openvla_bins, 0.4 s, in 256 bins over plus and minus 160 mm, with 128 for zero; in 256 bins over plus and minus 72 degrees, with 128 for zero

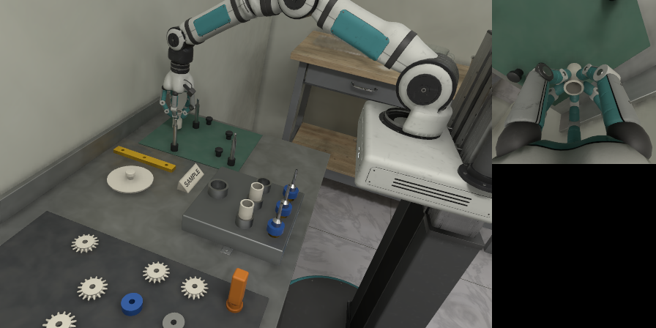R -232 -174 1246, -15 83 54, -91 -33 26, 25, tips 0 -21 146, 20 -7 146, 12 16 146, -11 17 147, -19 -7 147. Base. Camera 638, 15 -83 -54

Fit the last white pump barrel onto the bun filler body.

164 130 81 128 125 123 16 128 128 128 128 128 128 128 128 128 128 128 128 128 128 128 128 128 128
